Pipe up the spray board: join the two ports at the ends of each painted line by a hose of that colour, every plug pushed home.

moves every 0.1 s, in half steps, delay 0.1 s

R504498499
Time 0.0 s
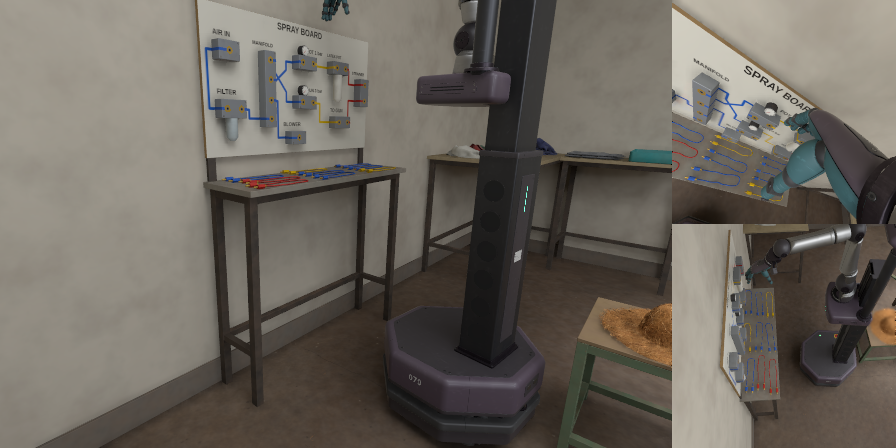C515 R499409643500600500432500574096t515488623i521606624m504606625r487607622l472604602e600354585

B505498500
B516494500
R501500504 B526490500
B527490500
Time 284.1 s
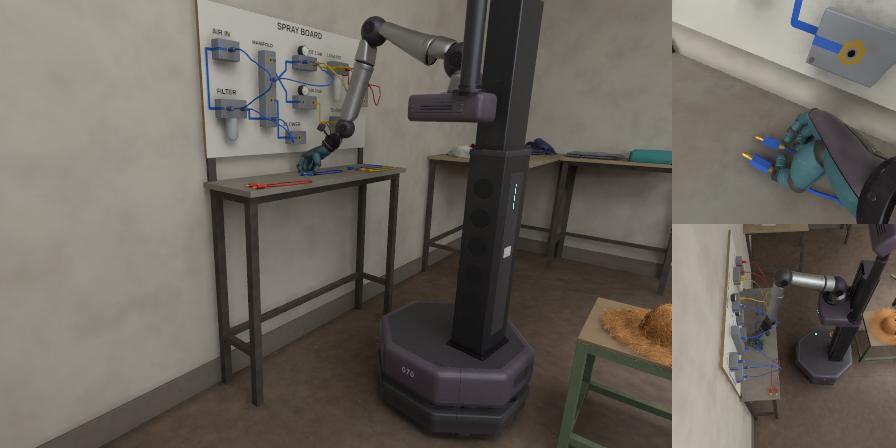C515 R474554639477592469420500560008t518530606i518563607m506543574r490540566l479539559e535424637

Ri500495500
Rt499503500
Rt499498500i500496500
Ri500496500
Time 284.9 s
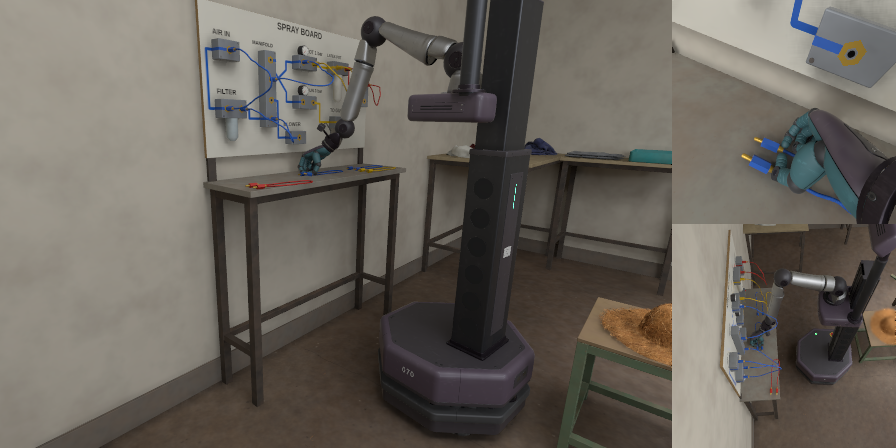C515 R473554639477592469420500560003t518530606i519553608m507543574r490540566l479539559e535424637

Ri501495499
Rt499501500i500499499
Rt500506499i501497498m500500498r500500498l500500499
Rt500509497i501493495m500500497r500500497l500500497
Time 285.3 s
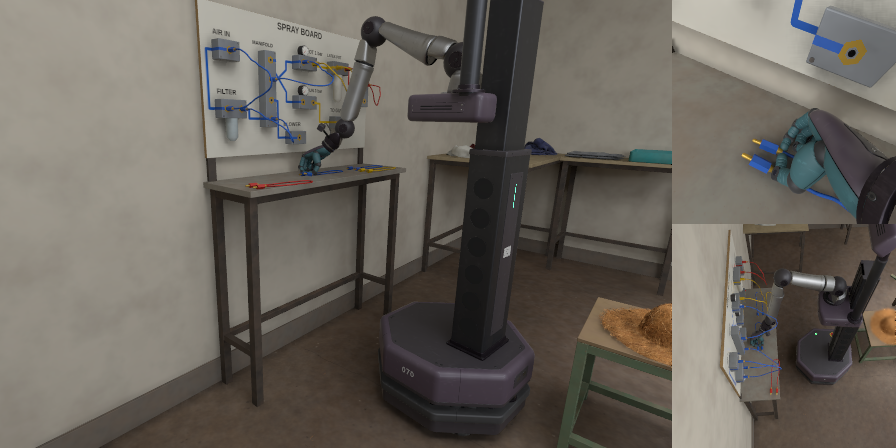C515 R473554639477592469420500560001t518530606i519550607m507543574r490540566l479539559e535424637

Rt500510497i501492495m500500497r500500497l501500497
R500500500i501491494m500500497r500500497
R500494500t500509496i501490494m500500497r500500497l501501498
R500486500m500500497r500500497l500500498
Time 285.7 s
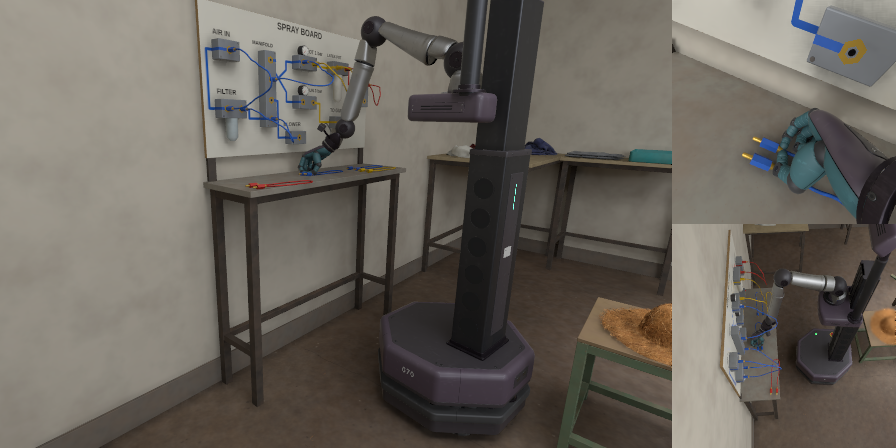C515 R474554638477592469420500560000t518534606i520550608m507543570r490540562l479539556e535424637

R502476499m500500497r500500497l500500498
R502464499m500500497r500500497l500500498e507470489
R502456499t500506497i502492495m500500497l500501498
R502458499t500504498i501494496m500500497r500501498l500501498
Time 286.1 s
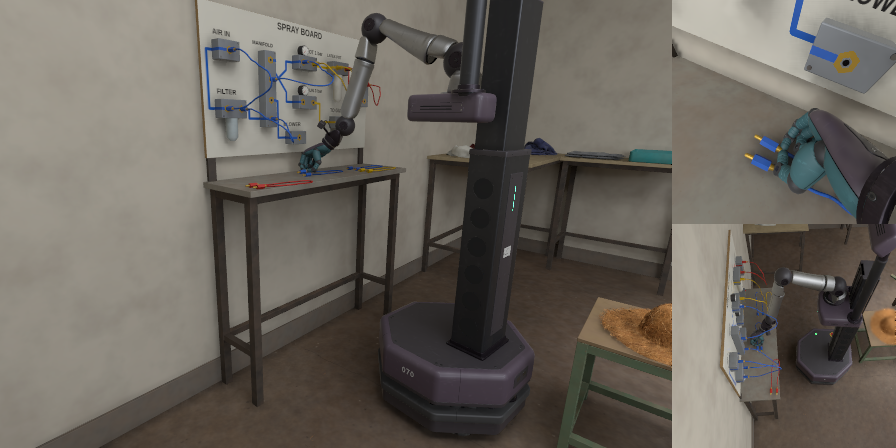C515 R474552638477592470420500560000t518535606i519550608m507544567r491540559l479540554e536422636

Rm500501498
R503484501r499502499l500501499
hold
hold
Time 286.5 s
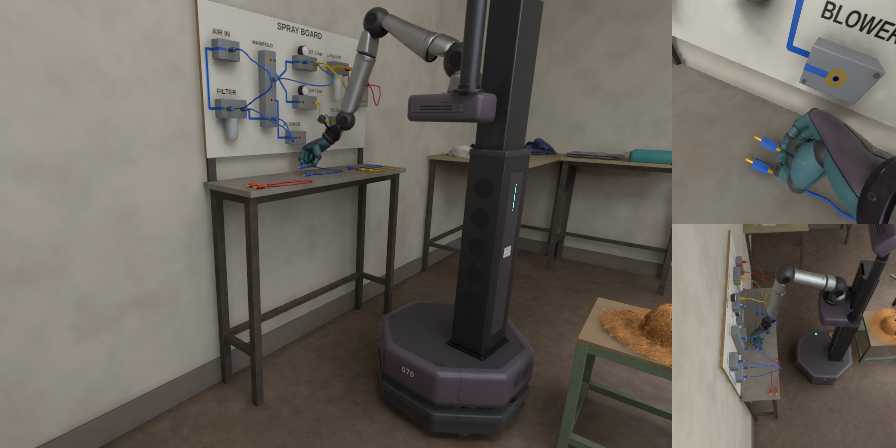C515 R474547638476592470420499560000t518535606i519550608m507544564r490541557l478541552e537417635

hold
R520492489496502499500
R536486477489506499500
R563478461480512498500
R582472449472516499500
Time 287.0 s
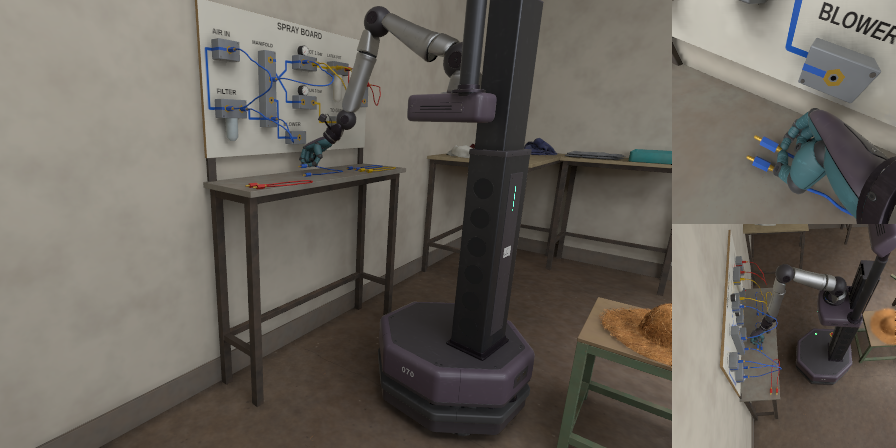C515 R475546637476592468421501561000t518535606i519550608m507544564r490542557l478541552e538416635

R599464438468518498500
R609458429465518497500m500500501l500500501
R615450422465518497500r500500501
R614444419465520497500m500500502
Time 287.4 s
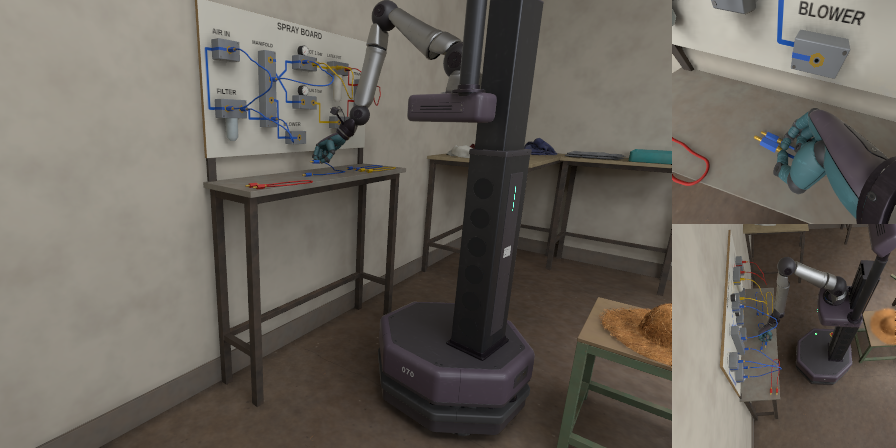C515 R489541628474586457427511567000t518535606i519550608m507544564r490542557l478541552e546410639

R605430417465520497500r500500501l501499501e573440509
R592416418463520498500m500500502r500500501l501499501e580430498
R575400422463518498500r500500502l501499502
R556388424463518498500m500500502
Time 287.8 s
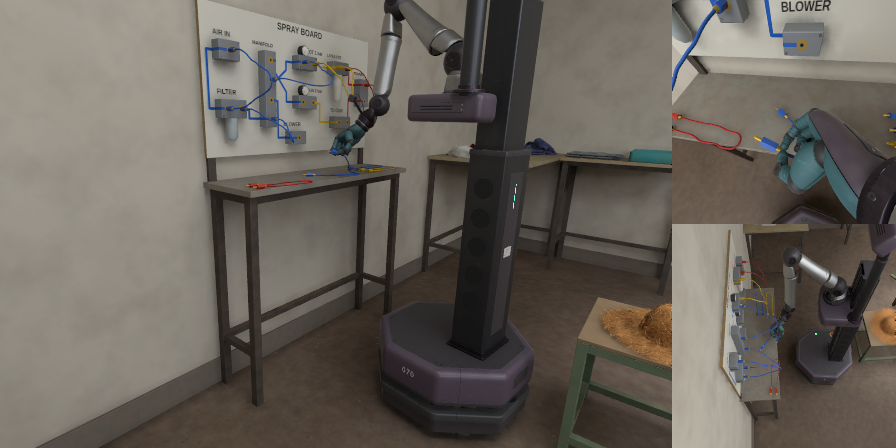C515 R505531615469577445435526571000t518535606i519550608m507544566r490542559l478541553e557400641

R535376431465518497500
R518368435465518497500r500500501l500500501
R505364441465518497500
R498364446465518497500
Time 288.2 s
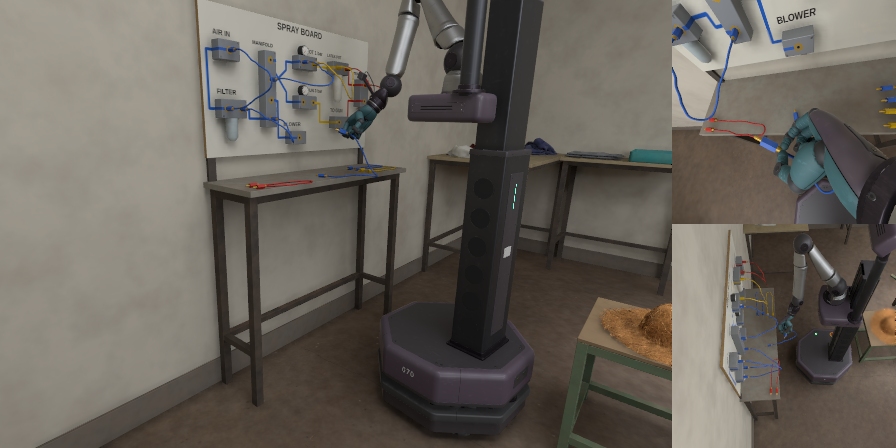C515 R512512603464566434443540572000t518535606i519550608m507544568r490541560l479540555e574386635

R493366449467518497500
R490370453467518497500
R488370451467518497500
R488366451466518499500
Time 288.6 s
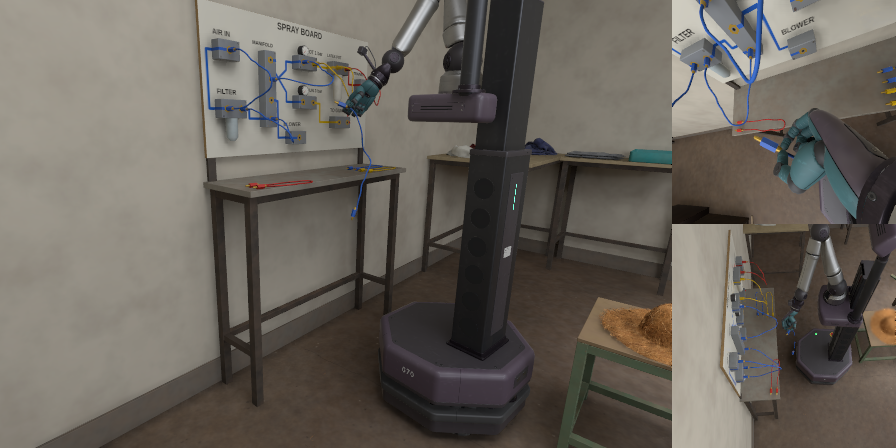C515 R511490595458554427451554569000t518535606i519550608m507544568r490541561l478540555e596377629

R487360450466518499500
R486358446464518500500e601512497
R481364439464518500500e574508494
R475378433464518500500
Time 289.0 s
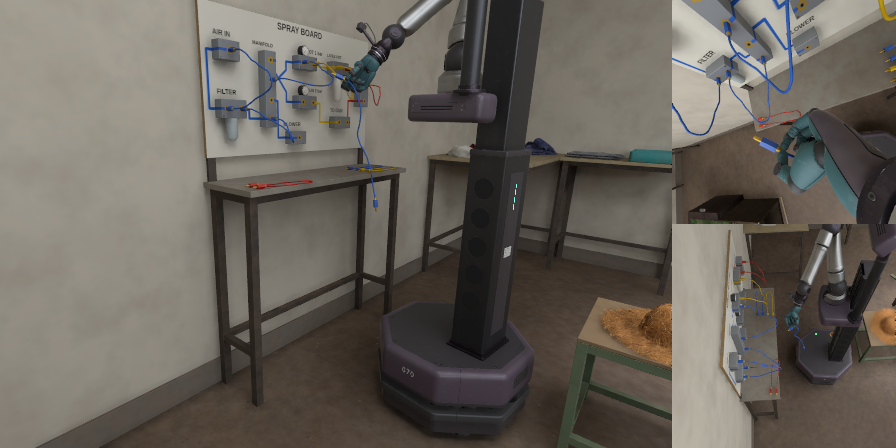C515 R508469587450542424460567563000t518535606i519550608m507544568r490541561l478540555e614377626

R473438440466516499500
R474508454468516498500
R476570472468514498500
R481606488470516498500
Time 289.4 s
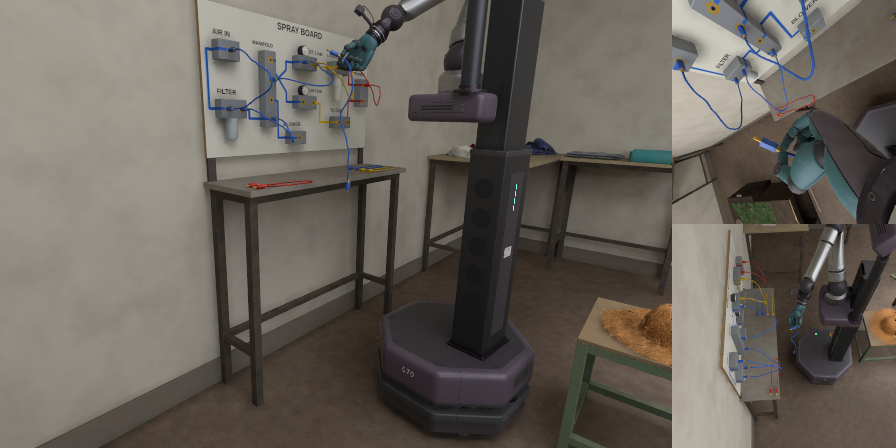C515 R503456578443528423466578553000t518535606i519550608m507544568r490541561l478540555e616376625

R482624498470518498500
R482636504470518498500
R476640510469520496500
R462638524469520496500
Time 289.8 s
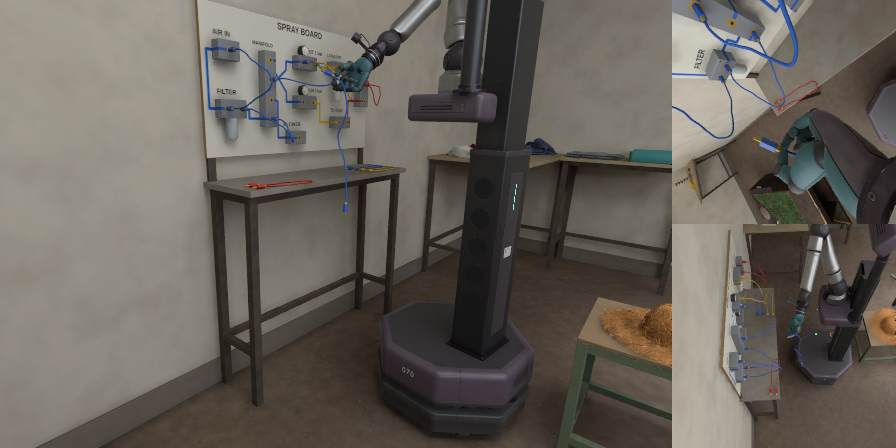C515 R499472576437514424470586541000t518535606i519550608m507544568r490541561l478540555e596381637

R446626540468520494500e391652614
R425594558468520494500
R409558574466520495500
R400518583467520497500
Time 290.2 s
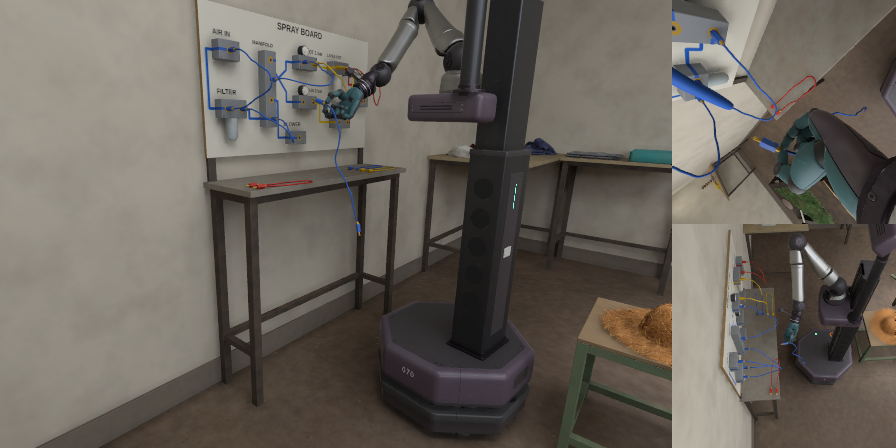C515 R492490581430503429475592529000t518535606i519550608m507544568r490541561l478540555e577404656

R396488591467520497500
R395468593467520497500
R396458591465520497500
R402456584465520497500
